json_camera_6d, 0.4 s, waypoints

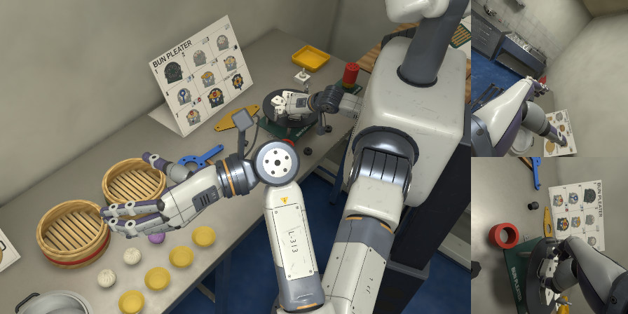R 215 -151 1669, 7 17 98, -98 -15 9, 24, tips 14 20 124, 14 72 125, 6 45 63, -10 43 56, -22 42 51. L -160 42 701, -91 -15 38, 37 -70 61, 96, tips 15 12 123, 21 -106 124, 4 -106 125, -13 -107 122, -28 -104 102. Base. Camera 1220, 4 -67 -74
{"right": {"position": [0.215, -0.151, 1.669], "rotation": [-0.168, 0.973, -0.159, -0.984, -0.154, 0.094], "gripper": 0.024, "thumb": [0.014, 0.020, 0.124], "index": [0.014, 0.072, 0.125], "middle": [0.006, 0.045, 0.063], "ring": [-0.010, 0.043, 0.056], "little": [-0.022, 0.042, 0.051]}, "left": {"position": [-0.160, 0.042, 0.701], "rotation": [-0.177, -0.695, -0.697, 0.373, -0.703, 0.606], "gripper": 0.096, "thumb": [0.015, 0.012, 0.123], "index": [0.021, -0.106, 0.124], "middle": [0.004, -0.106, 0.125], "ring": [-0.013, -0.107, 0.122], "little": [-0.028, -0.104, 0.102]}, "base": [0.000, 0.000, 0.000]}

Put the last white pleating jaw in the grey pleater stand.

{"right": {"position": [0.215, -0.147, 1.674], "rotation": [-0.168, 0.973, -0.159, -0.984, -0.154, 0.094], "gripper": 0.009, "thumb": [0.016, 0.048, 0.116], "index": [0.019, 0.044, 0.116], "middle": [0.006, 0.044, 0.064], "ring": [-0.010, 0.043, 0.056], "little": [-0.021, 0.041, 0.052]}, "left": {"position": [-0.160, 0.043, 0.701], "rotation": [-0.177, -0.695, -0.697, 0.373, -0.703, 0.606], "gripper": 0.096, "thumb": [0.015, 0.012, 0.123], "index": [0.021, -0.106, 0.124], "middle": [0.004, -0.106, 0.125], "ring": [-0.013, -0.107, 0.122], "little": [-0.028, -0.104, 0.102]}, "base": [0.000, 0.000, 0.000]}
